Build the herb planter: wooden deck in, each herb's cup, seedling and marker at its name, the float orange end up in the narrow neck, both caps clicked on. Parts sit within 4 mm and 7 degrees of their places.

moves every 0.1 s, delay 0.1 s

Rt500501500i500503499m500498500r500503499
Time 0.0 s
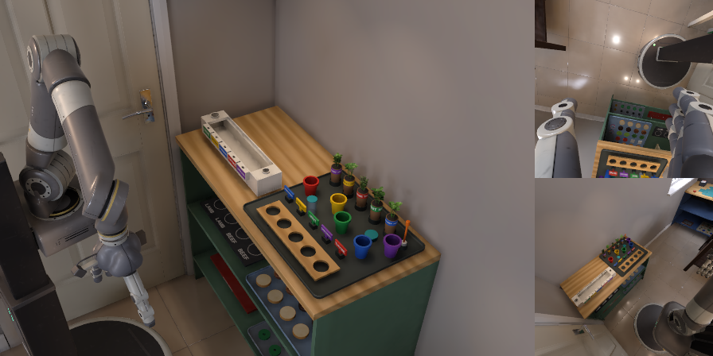C539 R422753459500600500437500577152t500408676i530590678m500590678r470590678e381651542

Rt500495496i500517491m500500499r500517491
Ri500519490m500499499r500519490
Rt500497497i500519489m500498499r500519489
Rt500501499i500518488m500496500r500518488
Rt500503501i500515489m500494501r500515489
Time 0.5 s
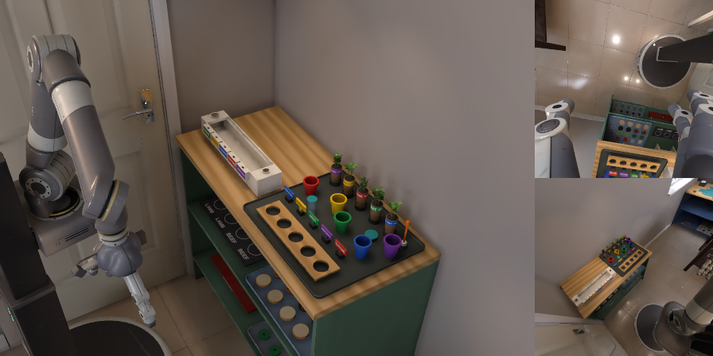C539 R422753459500600500437500577152t500405673i530611668m500587678r470611668e381651542

Rt500504501i500512490m500493501r500512490
Ri500508494m500494501r500508494
Rt500502500m500494500
Rt500503500m500494500
Rt500505501m500494500
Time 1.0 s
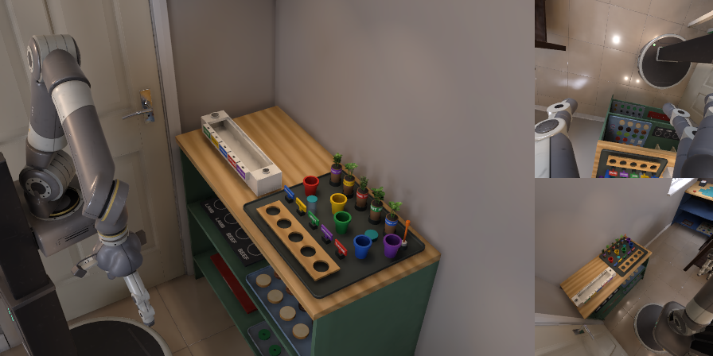C539 R422753459500600500436500577145t500409674i530626656m500578679r470626656e381651542

Rt500506501m500494499
Rt500507501
Rt500507501m500498500
Rt500507501 B500500497
Rt500508500 B500500488
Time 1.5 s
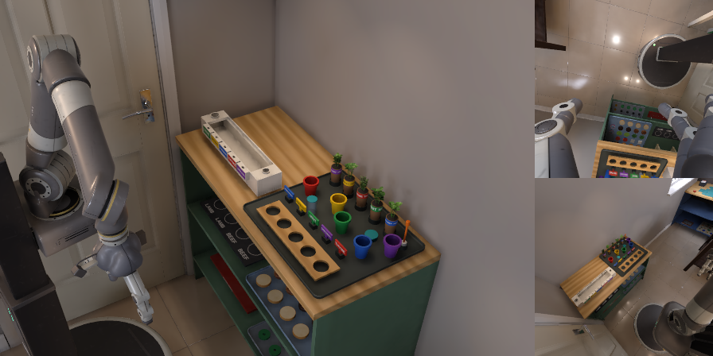C539 R422753459500600500437500577128t500419676i530626655m500571678r470626655e381651542

Rt500508500 B500500476
R499500499 B500500463
B500500453
B500500444
B500500437
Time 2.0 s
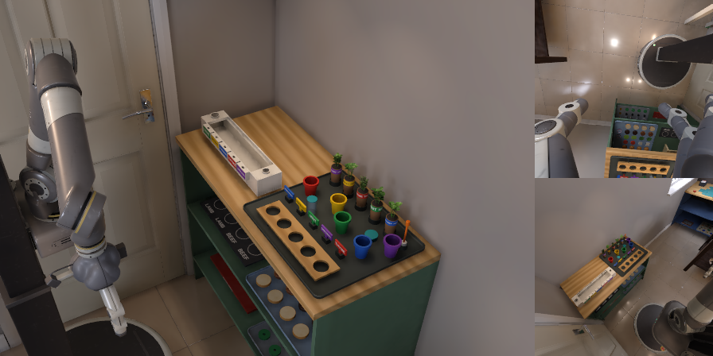C539 R411753449500600500447500585121t500427676i530626655m500571678r470626655e380651538

B500500431
R499500500 B500500427
B500500425
B500500424
B500500426
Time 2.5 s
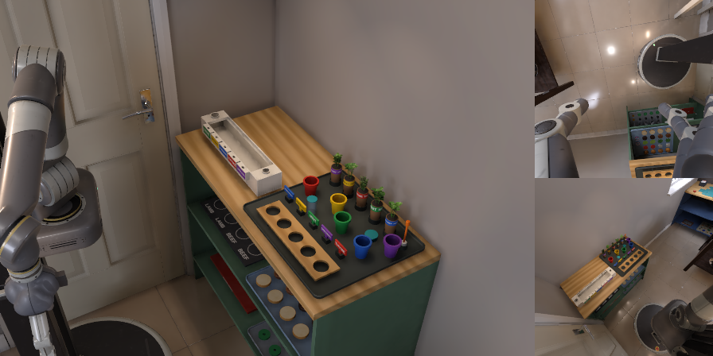C539 R382754434500600500472500596120t500427676i530626655m500571678r470626655e377651527

B500500429
B500500435
B500500442
B500500450
B500500460
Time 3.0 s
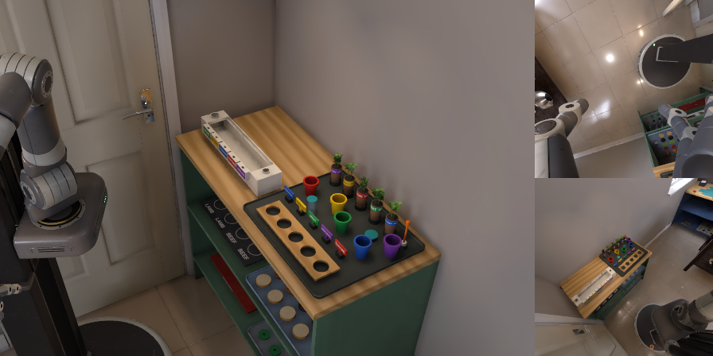C539 R351754426500600500499500600120t500427676i530626655m500571678r470626655e371651517

R501500500 B500500472
B500500483
R502500500 B501500494
B509500500
B521500501
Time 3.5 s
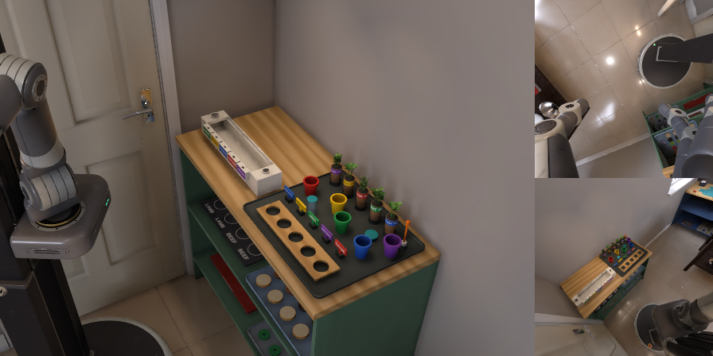C539 R345754426500600500504500600120t500427676i530626655m500571678r470626655e371651515

B533500500
B543500499
B552500499
B559500499
B562500499
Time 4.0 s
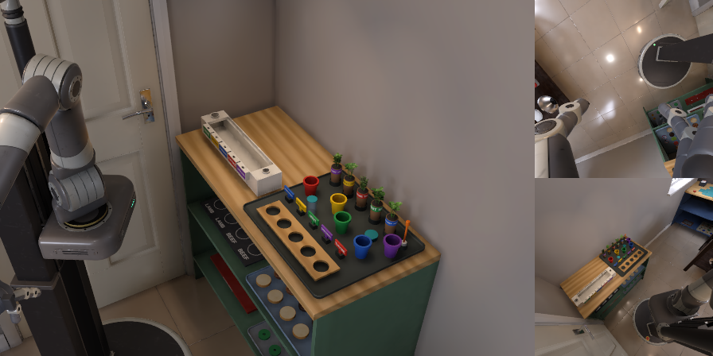C539 R370754425500600500505500600120t500427676i530626655m500571678r470626655e395651514

B562500499
B560500499
B555500499
B548500499
B538500499
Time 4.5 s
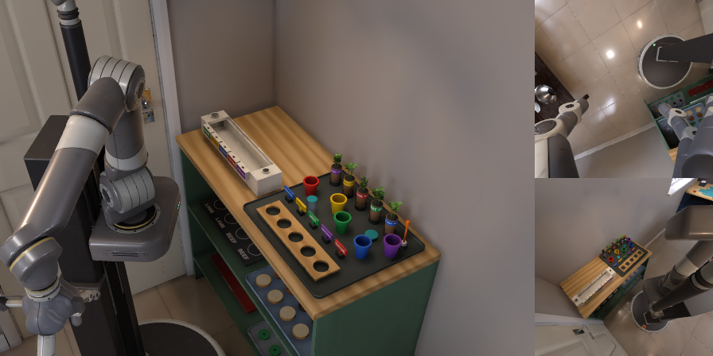C539 R402754423500600500505500600120t500427676i530626655m500571678r470626655e427651513

B527500499
B514500500
B504500504
B499500516
B499500532
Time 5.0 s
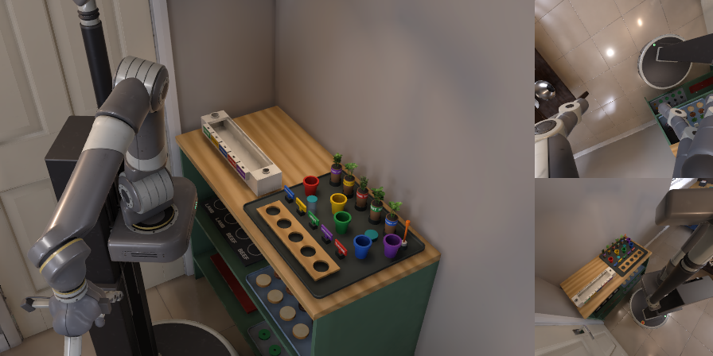C539 R411754423500600500503500600120t500427676i530626655m500571678r470626655e435651513

B500500547
R502500500 B500500558
R501499500 B500500565
B500500568
B500500566
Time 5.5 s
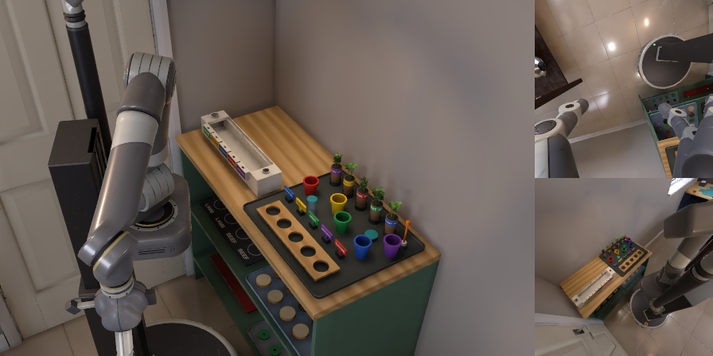C539 R434753426500600500484500599120t500427676i530626655m500571678r470626655e439651518

B500500559
B500500549
B500500535
B500500519
R499500500
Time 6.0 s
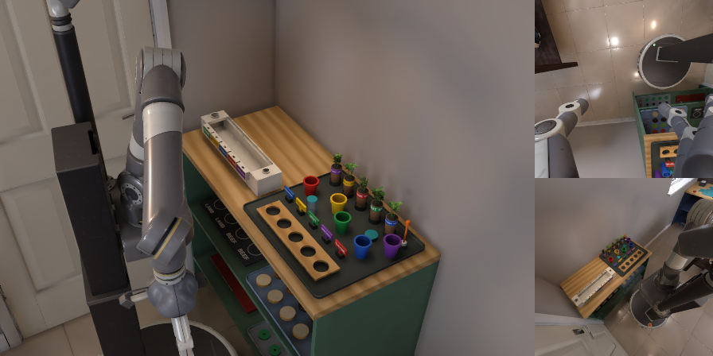C539 R455753434500600500465500594120t500427676i530626655m500571678r470626655e443651526

hold
R499500500
hold
hold
R500502500
R500508500e500508500
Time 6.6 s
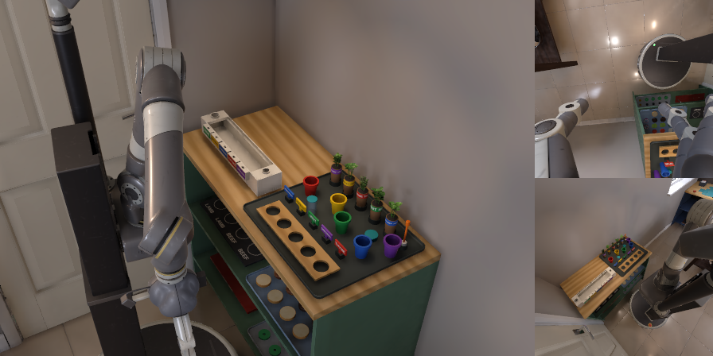C539 R455753434500600500466500594120t500427676i530626655m500571678r470626655e443651526

R500516500e500517500
R500522500e501521500
R500524500e502521499
R500523500e501520499
R500520500e500520500
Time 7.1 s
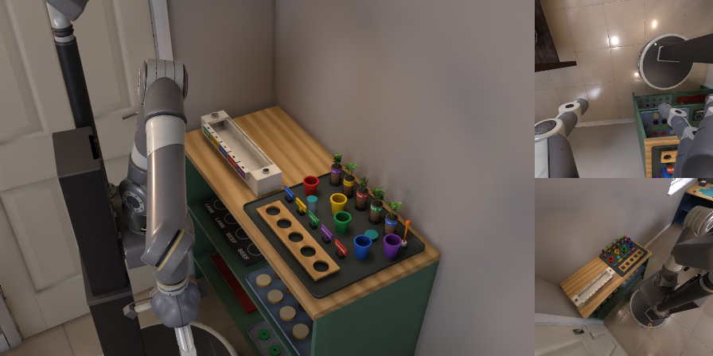C539 R455764434500600500465500594120t500427676i530626655m500571678r470626655e444661525

R500519501e499520501
R500518501e499520501
R500513500e497519502
hold
hold
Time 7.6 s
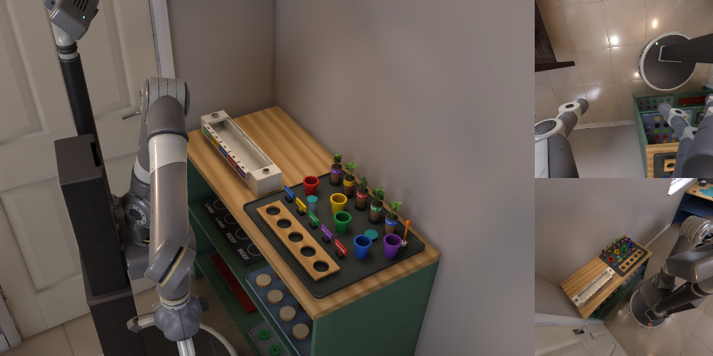C539 R455773434500600500466500594120t500427676i530626655m500571678r470626655e443670526

R500500500
hold
hold
R505502510500493500500
R511504522500485500500
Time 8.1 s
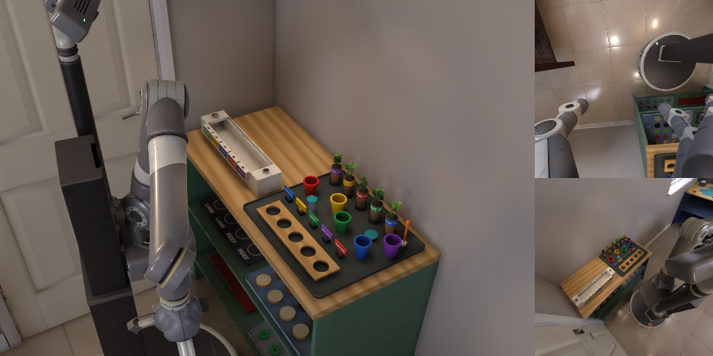C539 R455773434500600500466500594120t500427676i530626655m500571678r470626655e443671526

R517505534500478500500
R520507543500472500500
R522508547500469500500
R523508547500468500500
R524508547501468500500
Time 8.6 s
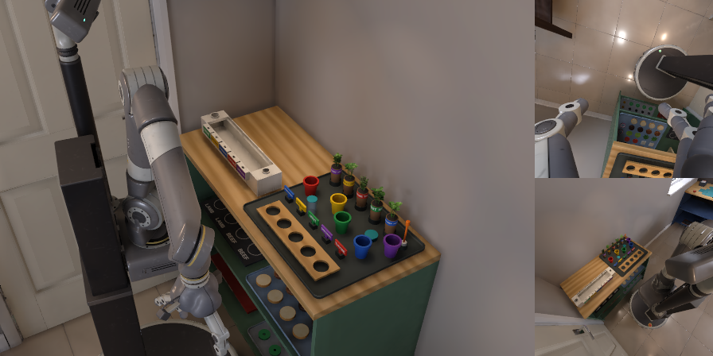C539 R464776453500600499428500570120t500427676i530626655m500571678r470626655e428667536

R524508547501468500500
R523508547501468500500
R523508547501468500500
R523508547500469500500
R523508547501469500500
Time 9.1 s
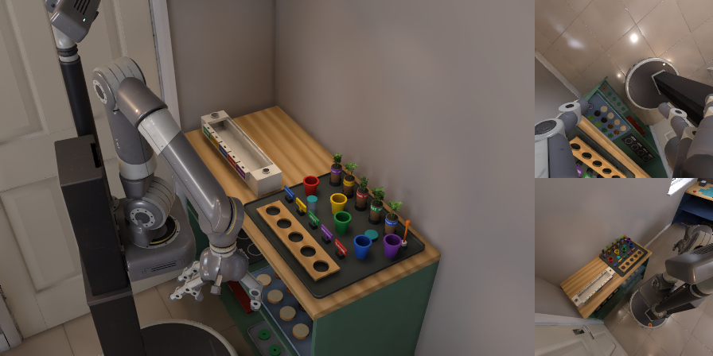C539 R479781481500600499400500508120t500427676i530626655m500571678r470626655e413666541

R523508547501468500500
R524508547501468500500
R524508547501469500500
R523508547501469499500
R523508547501469499500
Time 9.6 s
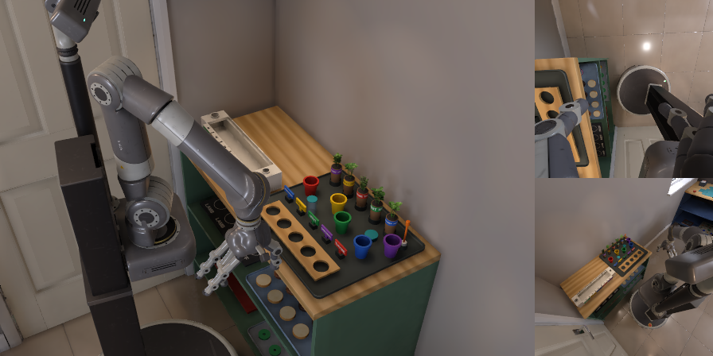C539 R490785505499600499411499454120t500427676i530626655m500571678r470626655e414666541

R523508546500469500500
R524508547500468500500
R524508547501468499500
R523508546501469499500
R523508547501469500500
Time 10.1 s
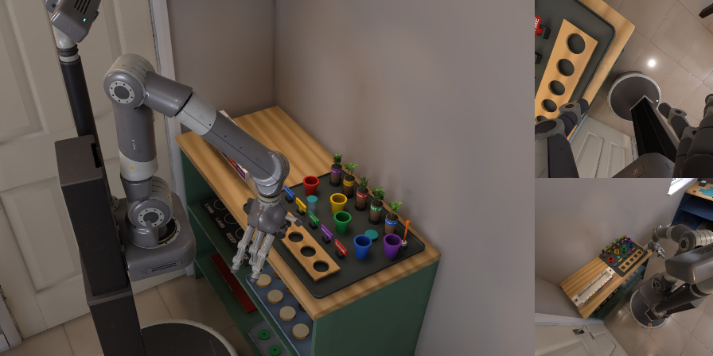C539 R503790531500600498455498411120t500427676i530626655m500571678r470626655e422666543

R524508547501468500500
R524508547501468500500
R524507547501469499500
R524508545501469499500
R521508540500470500500
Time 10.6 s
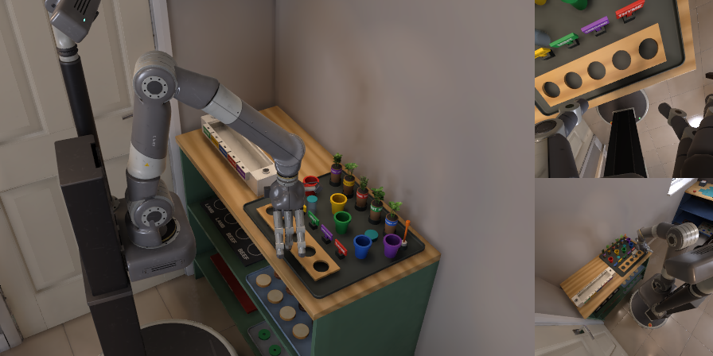C539 R517795560500600498521498402120t500427676i530626655m500571678r470626655e440668552

R518510534500474500500
R512515522501485499500
R506518510
R502512502
R501504500
